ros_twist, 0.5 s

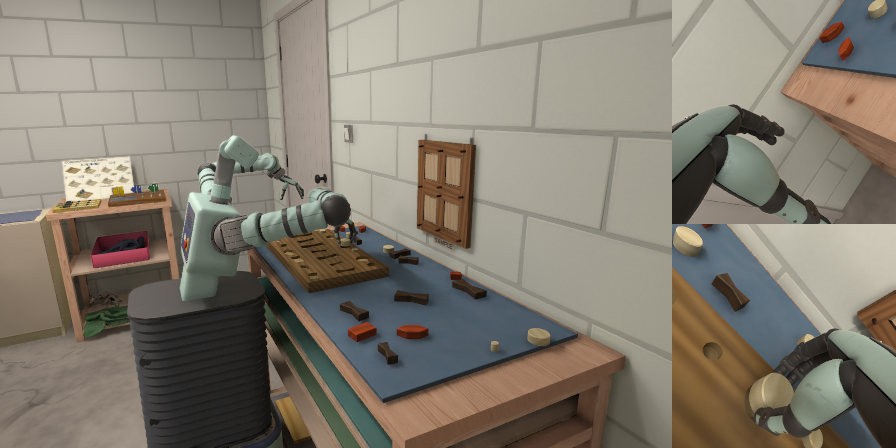R 535 -79 73, 0 -1 -100, 100 0 0, 31, tips 13 16 104, 18 60 105, 3 61 105. L 498 460 145, 0 -1 -100, -97 25 0, 81, tips 13 10 103, 18 -89 104, 3 -90 105. Base. Camera -102 -1505 568, 37 89 -27, 92 -40 -3

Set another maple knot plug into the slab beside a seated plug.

right_twist: {linear: {x: -0.003, y: -0.001, z: -0.022}, angular: {x: -0.01, y: -0.01, z: 0.00}}
right_gripper: {position: 0.016}
right_thumb: {thumb_x: 0.000, thumb_y: 0.009, thumb_z: -0.002}
right_index: {index_x: 0.001, index_y: -0.006, index_z: -0.001}
right_middle: {middle_x: -0.001, middle_y: -0.002, middle_z: 0.001}
left_twist: {linear: {x: 0.000, y: 0.000, z: 0.000}, angular: {x: 0.00, y: 0.00, z: 0.00}}
left_gripper: {position: 0.081}
left_thumb: {thumb_x: 0.000, thumb_y: 0.000, thumb_z: 0.000}
left_index: {index_x: 0.000, index_y: 0.000, index_z: 0.000}
left_middle: {middle_x: 0.000, middle_y: 0.000, middle_z: 0.000}
cmd_vel: {linear: {x: 0.000, y: 0.000}, angular: {z: 0.000}}
